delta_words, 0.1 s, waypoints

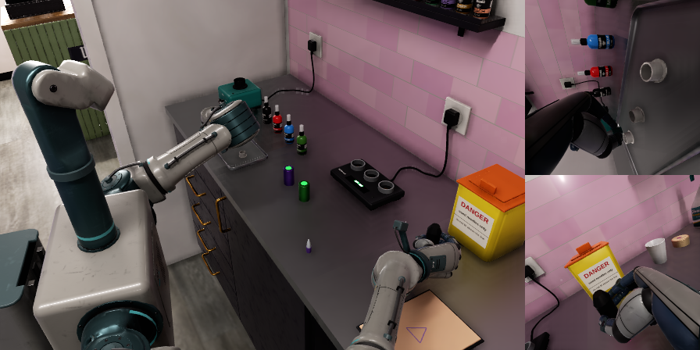R 344 718 730, 16 42 89, 98 0 -18, 26, tips 15 24 122, 24 66 123, 6 65 123, -8 29 64, -17 31 57. L -168 751 1346, -41 63 66, -85 0 -53, 0, tips 16 -38 122, 16 -62 122, 7 -33 75, -8 -29 68, -17 -31 61. Camera 798, -4 58 82, 100 6 0

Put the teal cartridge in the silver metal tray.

R right 1 away 1 tipaway 0 close 15t501519494i498491498m500491497r500500500l501499501 L left 2 down 28 away 6 tipaway 1 tipleft 1 open 1t500496498i500505499m500500500r500500499l501501500
